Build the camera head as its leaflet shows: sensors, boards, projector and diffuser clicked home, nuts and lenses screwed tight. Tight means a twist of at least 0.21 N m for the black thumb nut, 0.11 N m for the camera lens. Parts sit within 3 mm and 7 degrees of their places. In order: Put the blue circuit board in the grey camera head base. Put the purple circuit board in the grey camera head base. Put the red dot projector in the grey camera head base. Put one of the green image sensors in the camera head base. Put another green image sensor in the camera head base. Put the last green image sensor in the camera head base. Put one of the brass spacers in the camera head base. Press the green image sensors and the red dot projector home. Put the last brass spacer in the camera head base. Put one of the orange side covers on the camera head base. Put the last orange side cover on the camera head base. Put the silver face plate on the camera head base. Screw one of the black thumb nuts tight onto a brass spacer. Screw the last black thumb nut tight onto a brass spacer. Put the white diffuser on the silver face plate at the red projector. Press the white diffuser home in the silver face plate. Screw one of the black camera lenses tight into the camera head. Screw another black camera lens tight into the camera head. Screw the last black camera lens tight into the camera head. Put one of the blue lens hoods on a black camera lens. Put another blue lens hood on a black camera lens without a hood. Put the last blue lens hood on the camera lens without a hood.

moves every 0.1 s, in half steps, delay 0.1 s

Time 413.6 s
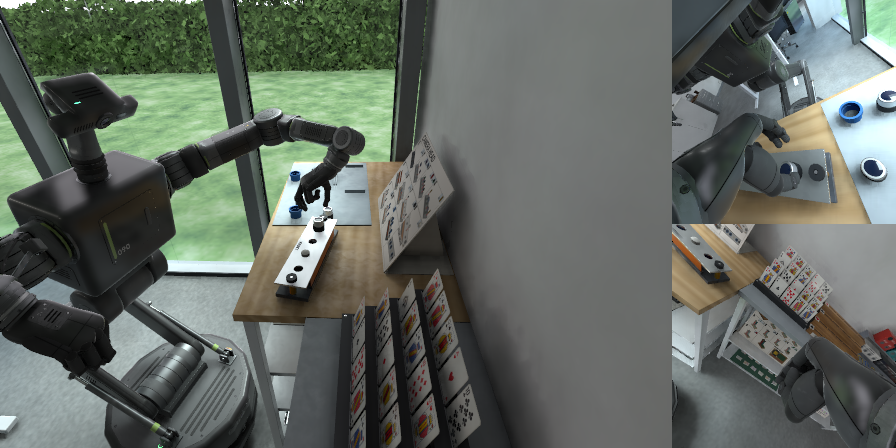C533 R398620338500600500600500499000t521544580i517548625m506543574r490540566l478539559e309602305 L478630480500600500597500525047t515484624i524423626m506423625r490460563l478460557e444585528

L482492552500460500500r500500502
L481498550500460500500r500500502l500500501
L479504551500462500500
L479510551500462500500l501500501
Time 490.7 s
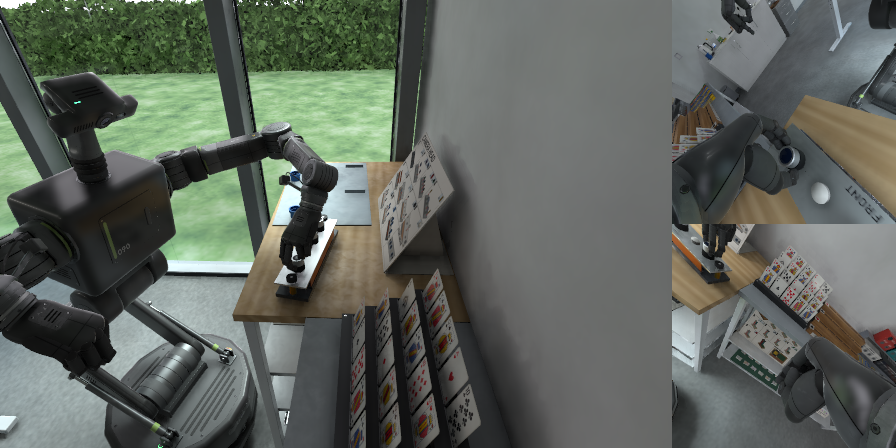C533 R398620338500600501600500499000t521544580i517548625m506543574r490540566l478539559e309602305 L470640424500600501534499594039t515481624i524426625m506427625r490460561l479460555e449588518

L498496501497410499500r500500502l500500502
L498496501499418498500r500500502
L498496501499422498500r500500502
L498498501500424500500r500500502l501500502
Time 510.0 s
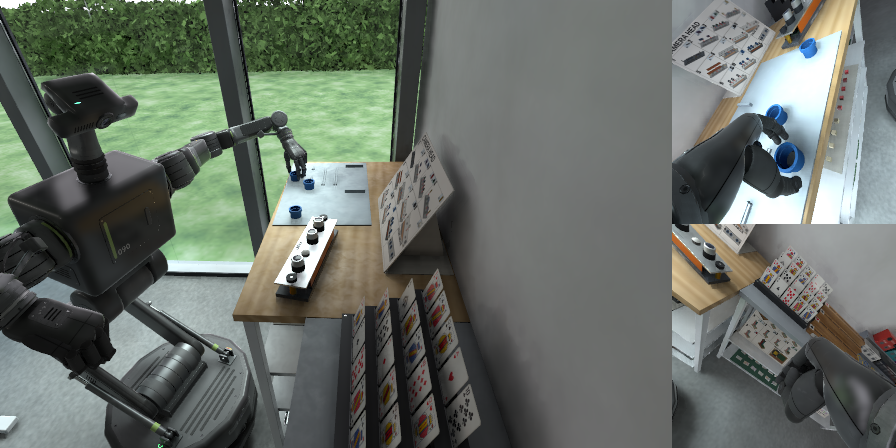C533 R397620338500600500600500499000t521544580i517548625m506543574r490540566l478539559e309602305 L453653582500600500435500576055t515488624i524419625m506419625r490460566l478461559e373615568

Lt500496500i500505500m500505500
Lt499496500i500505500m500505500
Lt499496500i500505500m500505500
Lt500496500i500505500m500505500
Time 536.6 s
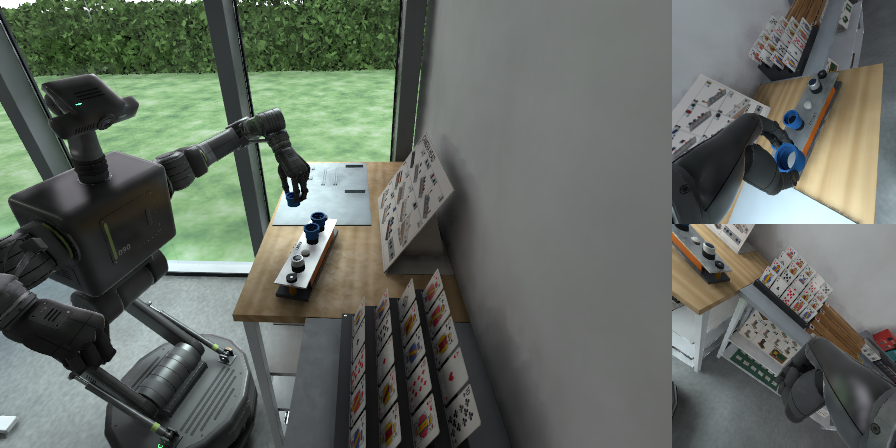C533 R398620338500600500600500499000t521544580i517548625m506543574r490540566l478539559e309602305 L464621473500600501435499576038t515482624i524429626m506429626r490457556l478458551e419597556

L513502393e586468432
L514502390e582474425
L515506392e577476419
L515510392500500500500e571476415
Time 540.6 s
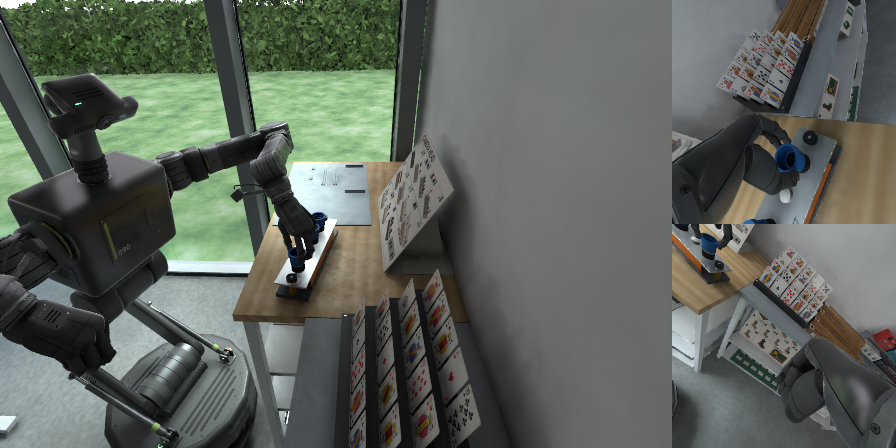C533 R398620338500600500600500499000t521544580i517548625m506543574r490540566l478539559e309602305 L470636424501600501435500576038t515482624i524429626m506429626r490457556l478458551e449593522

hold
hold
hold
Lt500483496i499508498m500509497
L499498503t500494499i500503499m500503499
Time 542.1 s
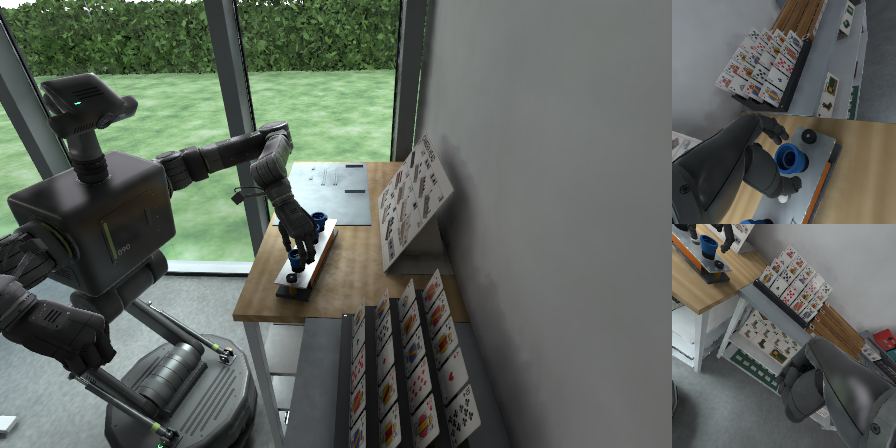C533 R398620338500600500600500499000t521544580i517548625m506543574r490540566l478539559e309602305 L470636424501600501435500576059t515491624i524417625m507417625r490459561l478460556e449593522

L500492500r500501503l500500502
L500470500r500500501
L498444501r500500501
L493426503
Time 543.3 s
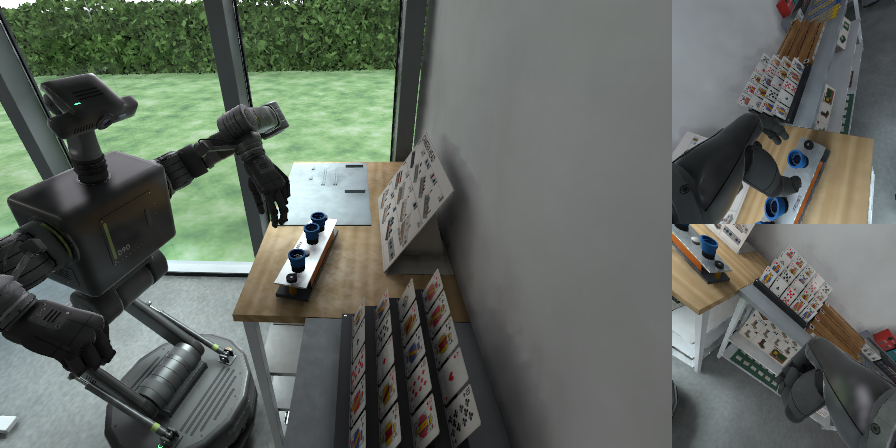C533 R397620338500600501600500499000t521544580i517548625m506543574r490540566l478539559e309602305 L455606426502600501435500576059t515490624i524417625m506416625r490460566l478461559e445578521

hold
hold
hold
hold
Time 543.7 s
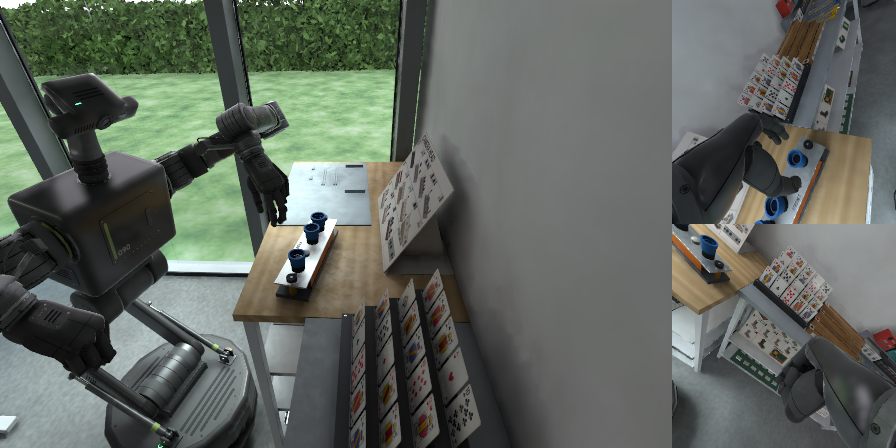C533 R398620338500600501600500499000t521544580i517548625m506543574r490540566l478539559e309602305 L455606426501600501435500576059t515490624i524417625m506416625r490460566l478461559e445578521

hold
hold
hold
hold
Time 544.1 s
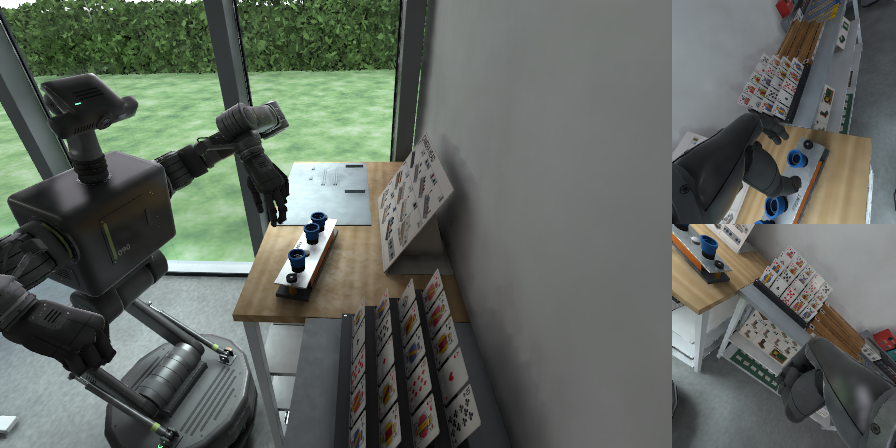C533 R398620338500600500600500499000t521544580i517548625m506543574r490540566l478539559e309602305 L455606426501600501435500576059t515490624i524417625m506416625r490460566l478461559e445578521

hold
hold
hold
hold
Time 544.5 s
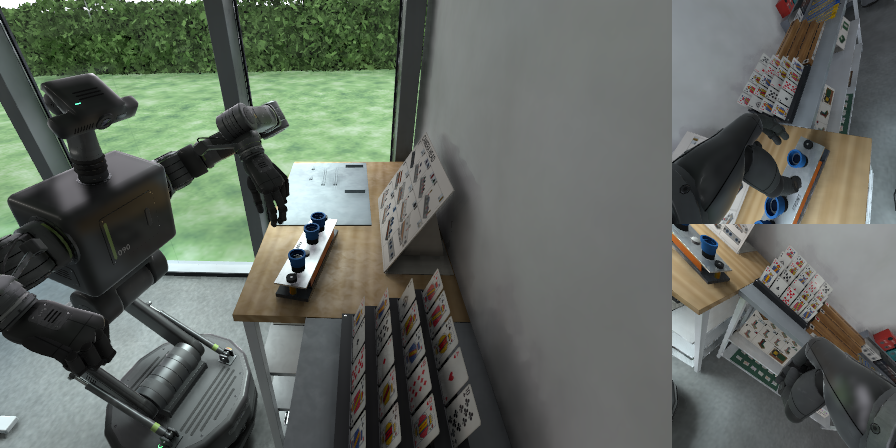C533 R398620338500600500600500499000t521544580i517548625m506543574r490540566l478539559e309602305 L455606426501600501435500576059t515490624i524417625m506416625r490460566l478461559e445578521

done
